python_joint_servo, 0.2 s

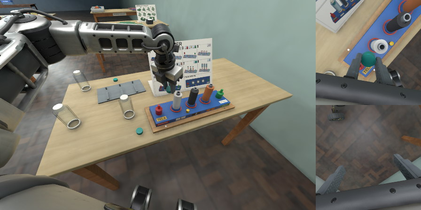R joints 139 90 -120 112 -83 107 -72, 329 -431 228, 1 0 -100, 100 9 1, 110. L joints 100 30 -98 96 -92 74 39, 503 71 172, 25 -13 -96, -48 -88 0, 30. Torso joints 350. Base. Head 15 46. Camera 118 21 464, 67 18 -72, 26 -97 0
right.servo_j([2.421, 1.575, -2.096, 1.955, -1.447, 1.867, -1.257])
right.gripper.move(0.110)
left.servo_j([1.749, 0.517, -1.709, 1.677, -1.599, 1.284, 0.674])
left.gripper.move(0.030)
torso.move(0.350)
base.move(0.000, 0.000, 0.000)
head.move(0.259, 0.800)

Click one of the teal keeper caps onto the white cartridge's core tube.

left.servo_j([1.744, 0.455, -1.703, 1.671, -1.619, 1.276, 0.716])
left.gripper.move(0.018)
head.move(0.258, 0.799)
